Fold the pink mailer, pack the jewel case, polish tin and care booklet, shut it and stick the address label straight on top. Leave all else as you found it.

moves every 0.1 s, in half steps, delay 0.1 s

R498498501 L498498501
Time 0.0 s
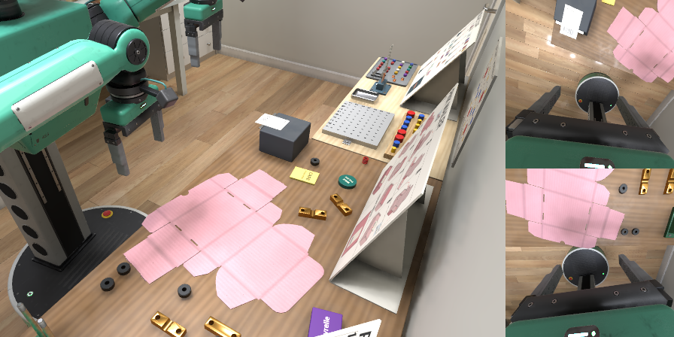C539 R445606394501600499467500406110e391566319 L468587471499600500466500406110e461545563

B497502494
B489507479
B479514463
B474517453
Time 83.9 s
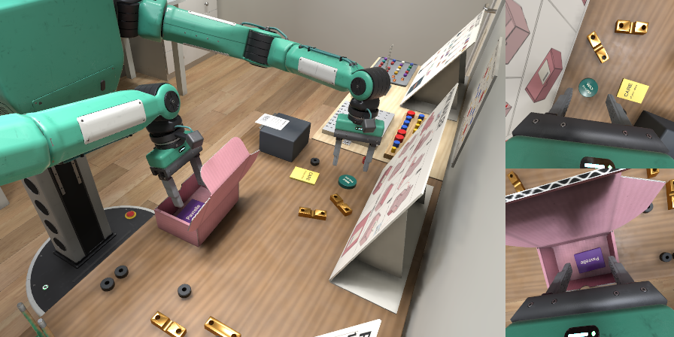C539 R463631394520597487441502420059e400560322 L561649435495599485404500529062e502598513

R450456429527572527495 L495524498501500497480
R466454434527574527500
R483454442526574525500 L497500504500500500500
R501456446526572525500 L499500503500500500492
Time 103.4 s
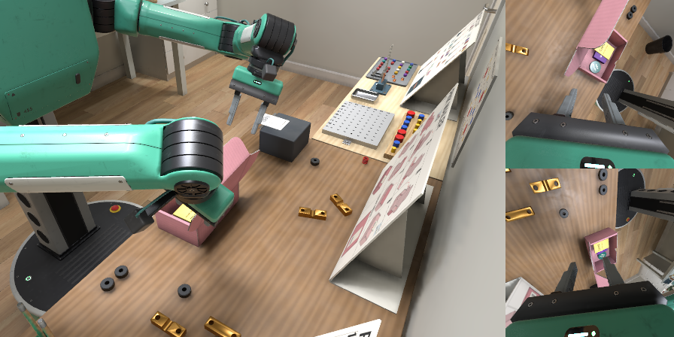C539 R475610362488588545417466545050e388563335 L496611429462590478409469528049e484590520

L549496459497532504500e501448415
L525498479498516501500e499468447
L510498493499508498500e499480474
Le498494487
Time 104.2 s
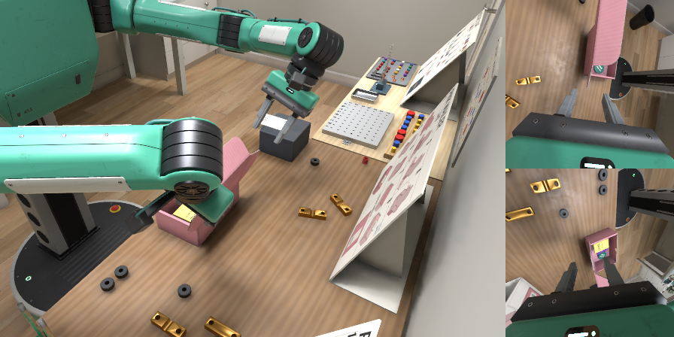C539 R475610362488588545417466545050e388563335 L506610421454588486419466548049e484582508

R493524517500500500493 L484524499500496500494
R489550532500498500485 L469550495502494499487
R487560537 L462562494501494497500
R488554535499498498464 L466554494501494497464
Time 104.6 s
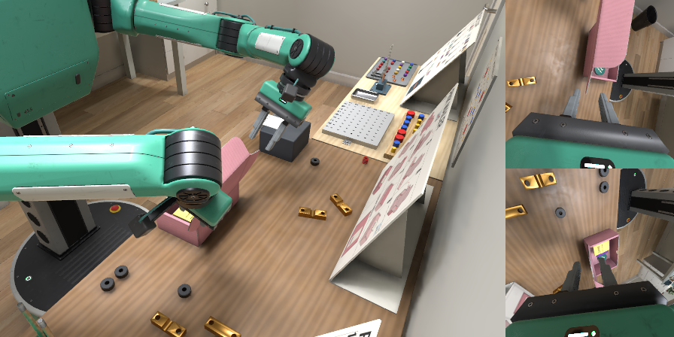C539 R474617366487588545417466544035e387566334 L501618420455588485418466546036e484586510

R491532522 L479532499
R496508506 L491510500
hold
R498498501
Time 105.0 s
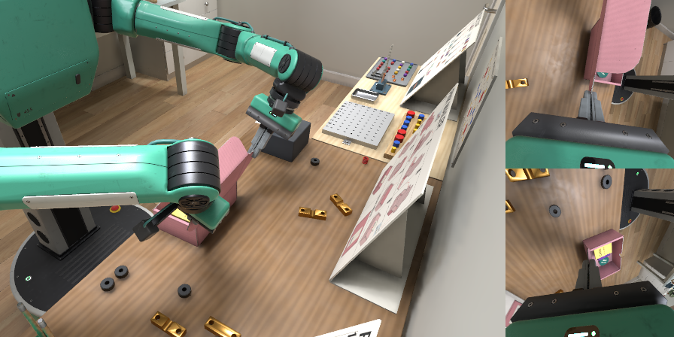C539 R473623369488589544416467543001e387569334 L498624420456589484416467544001e484591512

hold
R496498502500504500500 L496498500502496499500
R495496507495524503500e490486494 L491496500506476495500
R491494513487546506500 L485494501514456491500
R489492519484554508500 L479492499516448492500e503488521
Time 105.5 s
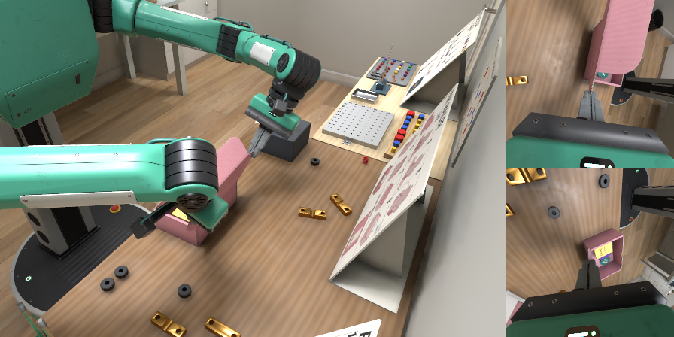C539 R472623370491590542423467555001e383566331 L497623420461590483411467532001e484591515

R490492520484554508500 L479492497516446492500
R492492520484554508500 L479494497515444490500
R492492520484556508500 L479494497515446490500
R491494522485556505500 L479496497513446489500
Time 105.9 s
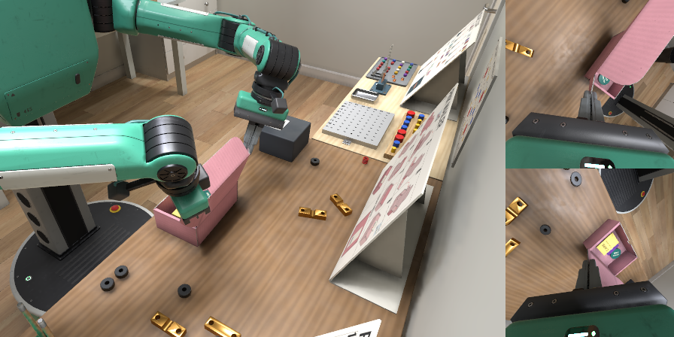C539 R470621373502595532455472585001e379559329 L493622420475595481405473488001e485588519

R491496522485554501500 L478498495506444486500
R490498525484554494500 L476500496503444483500
R489502528483554488500 L475504494498446481500e501496506
R490502529484554485500e498456510 L475506494496446478500e502494504
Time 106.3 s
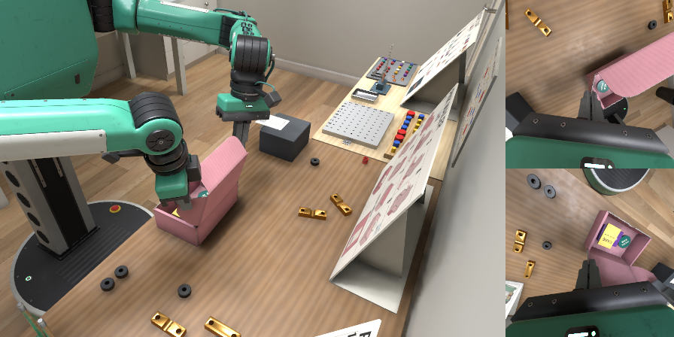C539 R468621377513598515494485599001e377550330 L489621420495598480415485449001e485586521

R490504529486554485500e507456519 L475506494496446478500e499496494
R490504529487552486500 L475506494497446479500
R489504528486552485500 L474506497494448478500
R484508526483544479500 L473508500490454474500
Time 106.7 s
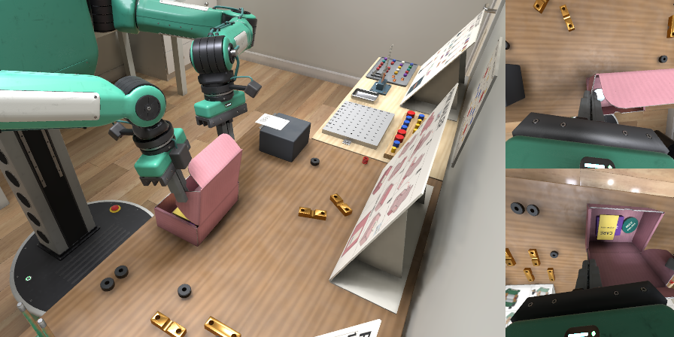C539 R465622382527596494533497594001e379540335 L483622419520596482441497419001e485585518

R478512524482534471500 L471512505484464468500
R472518520479520461500 L469518510478480459500
R470524517476506454500 L469524515475494452500
R469530515474500450500 L472530516473500449500e496528515
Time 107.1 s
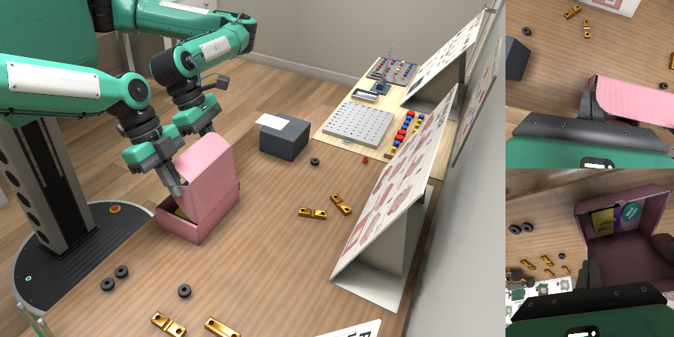C539 R461625386548583472552499585001e382537339 L477626420550584477460499408001e484589518

R471536514474500450500 L474534515473500449500
R475548512474500450500 L477544513473500449500
R478552510476500454500e561586526 L481548511475500452500
R498534501487500473500e538550519 L500528500484500472500
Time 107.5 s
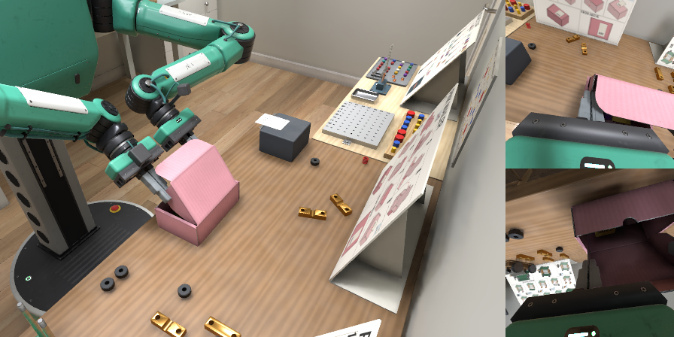C539 R456633389575551458551496586001e393551342 L472634423577552462458496409001e482599519

R522510490 L522504490496500491500
R537498480 L537494480
R538498477501500502500 L541494478e504486500
R524498486 L527496487e504488498
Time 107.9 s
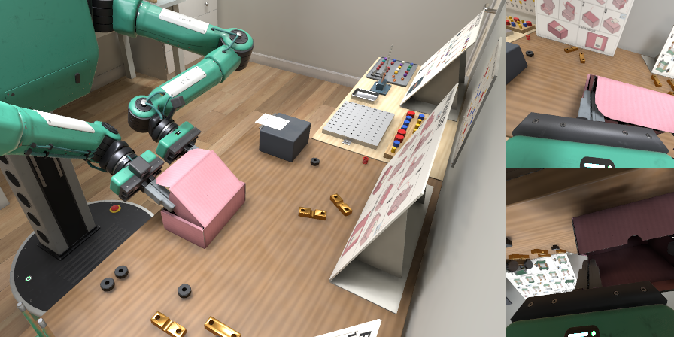C539 R460635387579543456550495586001e394553343 L476636421581544460458495409001e482599519

hold
L498498501
R497500499
hold
hold
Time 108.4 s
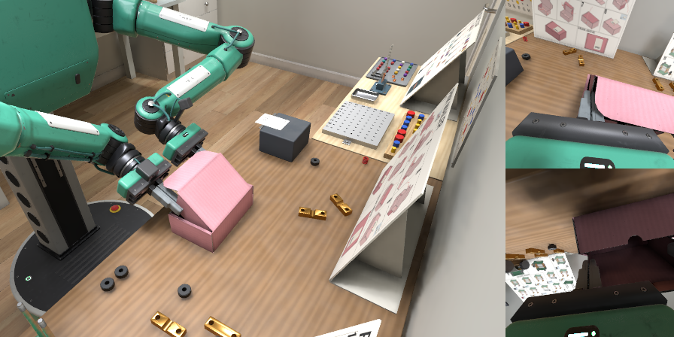C539 R463635385579543457550495586001e394553342 L480636419580544460458495409001e483597519

hold
L497500499
hold
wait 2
L498498501500500500512
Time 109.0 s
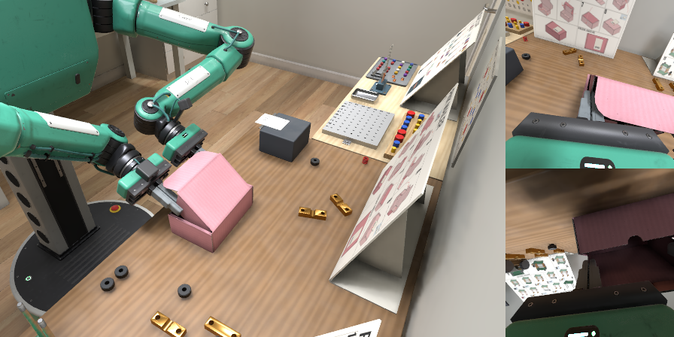C539 R463635385579543457550495586001e394553342 L479636419581544460458495409001e483597518

hold
hold
hold
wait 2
L484494508
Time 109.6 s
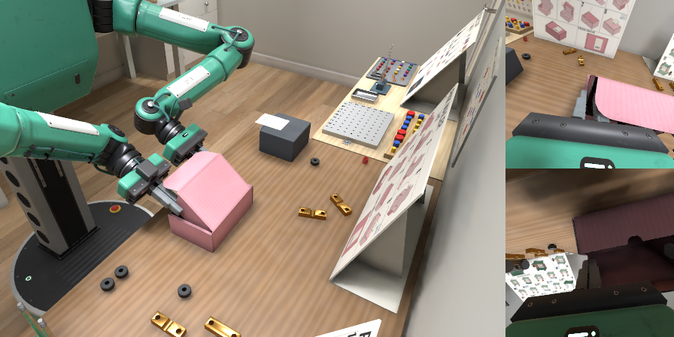C539 R463635385579543457550495586001e394553342 L479636419581544460458495409013e483597518

L459486525
L463478547504502498500e502492523
L498472570513508498500e508462567
L519466566527516500507e512434581
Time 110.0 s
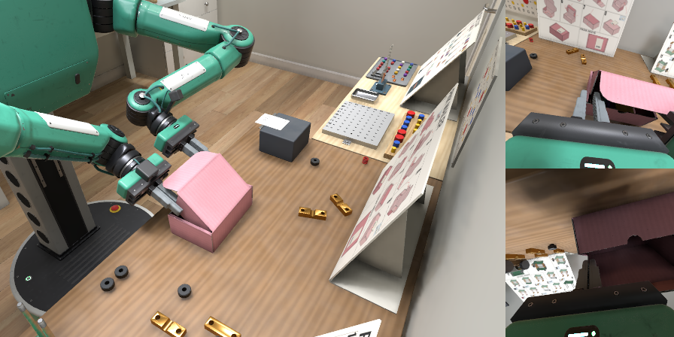C539 R463635385579543457550495586001e394553342 L474633426580544460456498410013e483597521

L513456536543528501500
L503448507554534501505
L499446498555536500500
Re500502500 L499452494555538500506e504410498
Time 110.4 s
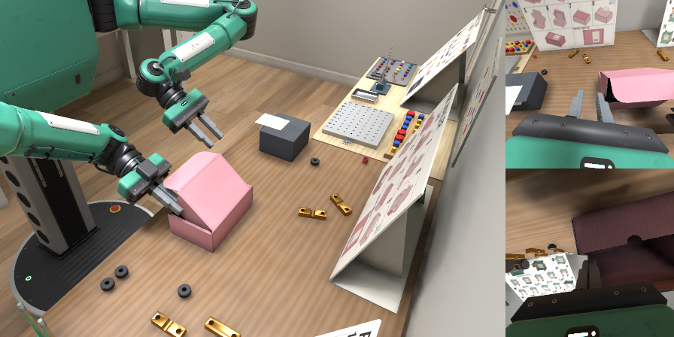C539 R463635385579543456550495586001e394553342 L476623433571558460438525426025e485580532

L497456490554540501500
L495466476551544504505
L491480458547546506500
L488490443546550507505
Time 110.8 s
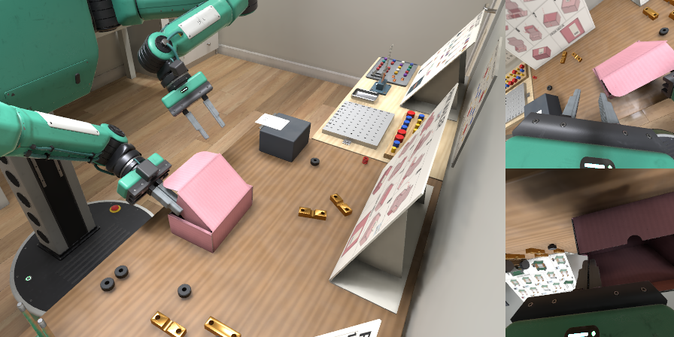C539 R463635385579543456550495586001e394553342 L476615427556576467417548470036e485560528

L488494439545552510500
L488496439543550510506
L488496439542550509500
L490508447537546507500
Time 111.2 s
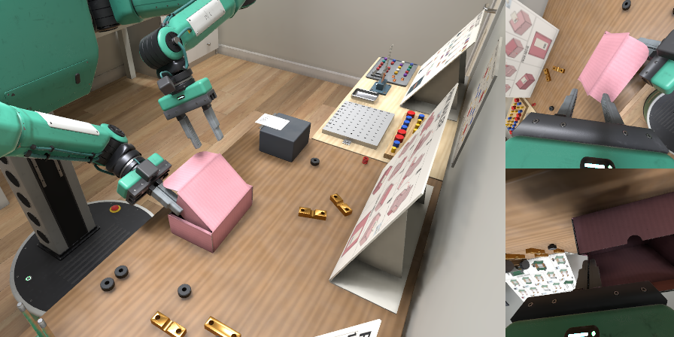C539 R463635385579543456550495586001e394553342 L474615415540588474411544513047e484555518

L492528461528534507500e493500444
L498536477518522505503
L498526487510514502500
L497514495504508500500
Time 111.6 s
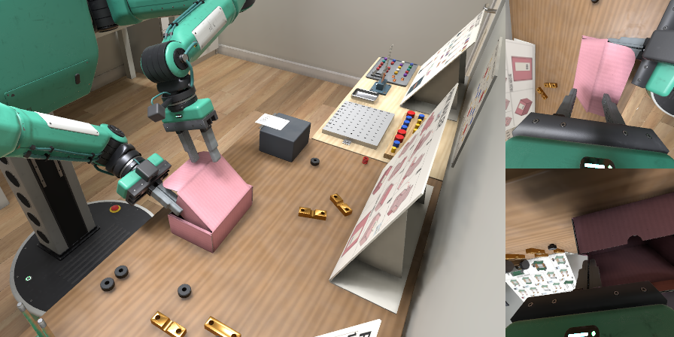C539 R463635385579543457550495586001e394553342 L473620407531594483416535542050e483554505

L499504498
hold
hold
R498498501501500502512
hold
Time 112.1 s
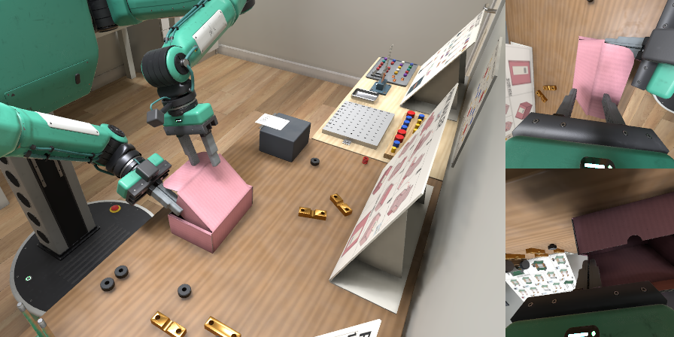C539 R463635385579543456550495586001e394553342 L473621407530594484417534544050e483555503

hold
hold
hold
hold
R484494508
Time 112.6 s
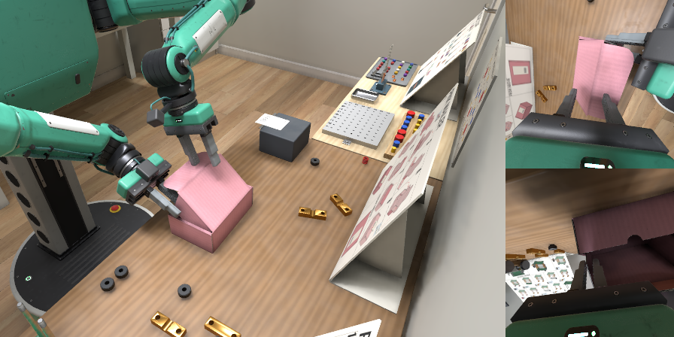C539 R463635385579544457550495586013e393552342 L473621407531594484417535544050e483555504

R457486521e502492504
R442482499504500505505e473478480 L497502504
R447484446513496514500e413462440 L495506509500502500500
R467492414525494528516e363466411 L494510510500506500500
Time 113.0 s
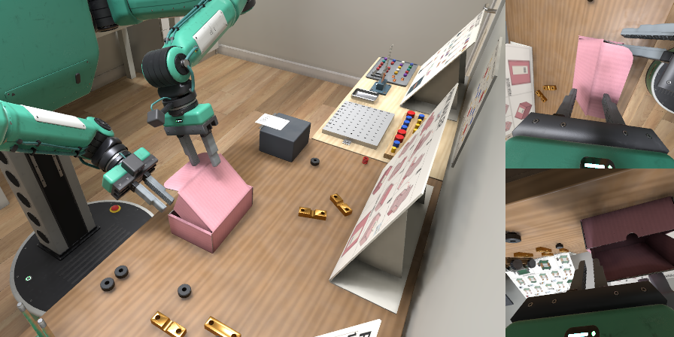C539 R454633385577548458550495586018e391550340 L473622408530594484417534544050e483555504

R494498419535490545500e354492413 L493510508500506500500
R520502439540488552514e387512437 L493508508500504500500
R535502454540490550500e441524466
R546506462537492549514e495538489
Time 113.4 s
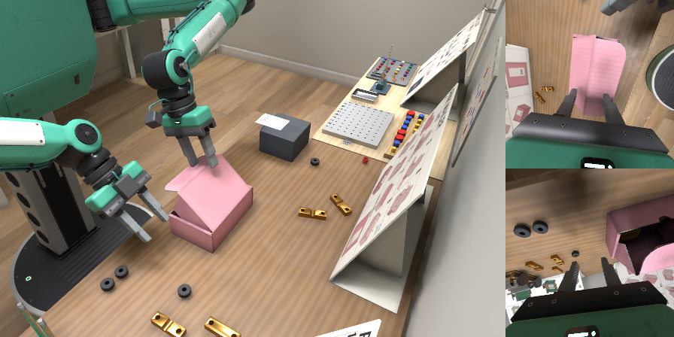C539 R456633367555582483547487587044e362549322 L472624409530594483419534547050e483556506

R564518471530494552500e549552510
R579528480525496557517e601550538 L501498502
R581532497522496554500
R574528511519496549500
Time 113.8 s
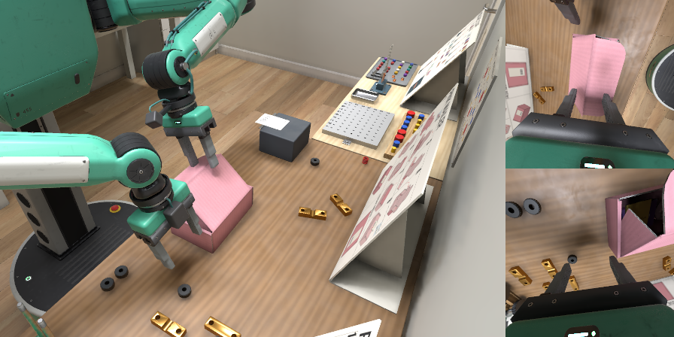C539 R470637362522598501549488586075e372556326 L472624409530594483419534547050e483556506

R568526525515498544518
R564528558510498539500
R558530592505498533507
R542528611501500524500
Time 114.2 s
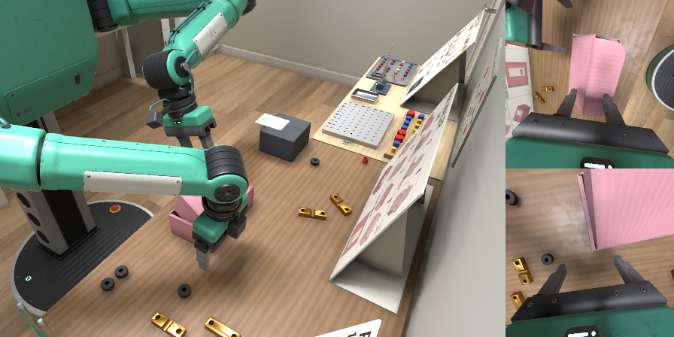C539 R486644371489599512550495587099e399567345 L472624409530594483419534547050e483556506

R525522608499500516500
R502512568
R486504527
hold
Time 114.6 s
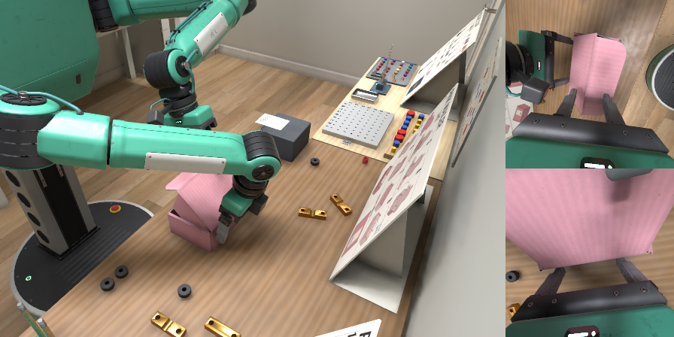C539 R490648389479597512550500587100e412573364 L472624410529594483419534547050e483556506

hold
R498498501
hold
hold
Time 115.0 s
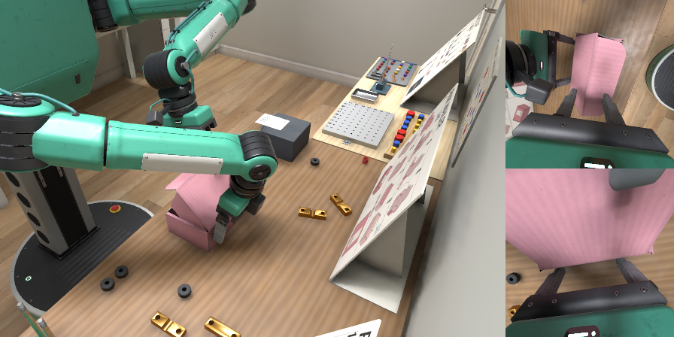C539 R489648389479597512550500587100e412573362 L472624409529594483419534547050e483556506

hold
hold
R496498497
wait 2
L498500501500500500496
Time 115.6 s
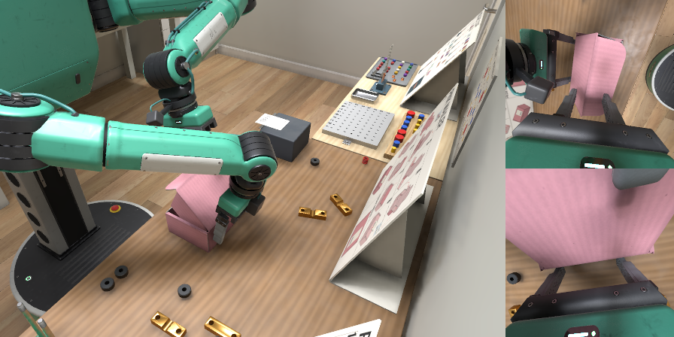C539 R489648389479597512550500587100e412573362 L472624409530594483419534547050e483556506

L500508500
L501516497500502500495
L501520497
L500522500499500498494
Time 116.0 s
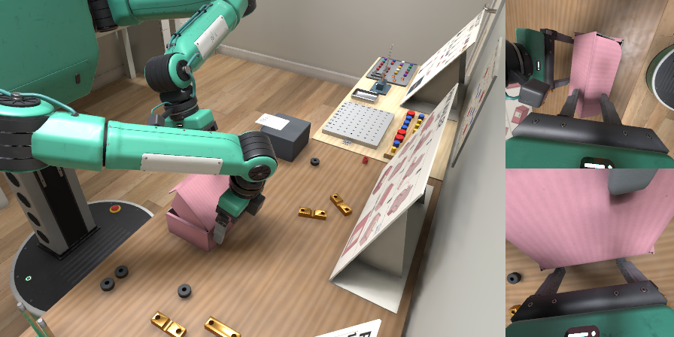C539 R489648389479597512550500587100e412573362 L472626409529594482419534548042e483557506

L498530501
R496498502 L496536502
L495530503500500500497
L493522503500500500496
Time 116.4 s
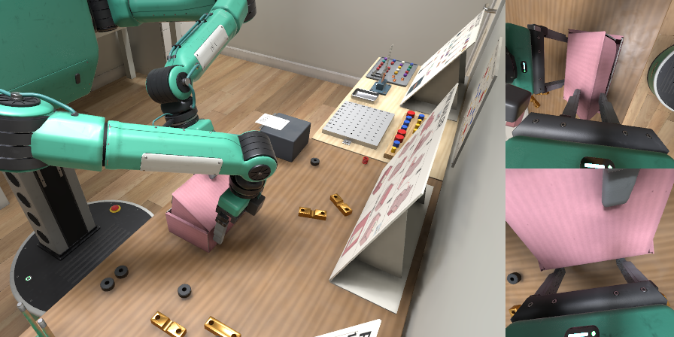C539 R489648389479597512550500587100e412573362 L472633409530594482419535547035e484561505

L493520503500500500490
L495518503
L495510503500500500508
hold
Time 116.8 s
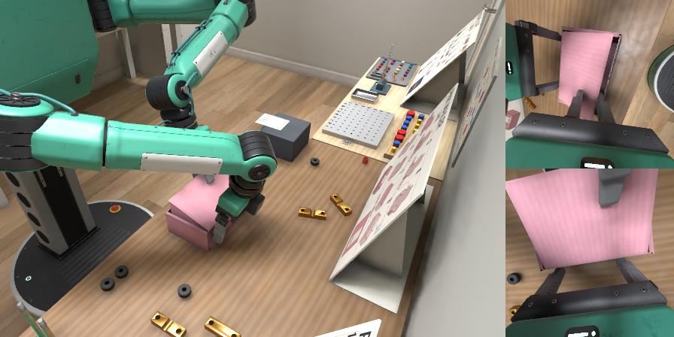C539 R489648389479597512550500587100e412573362 L471637410530594482419535547026e484563505

hold
L498500501500500500497
hold
hold
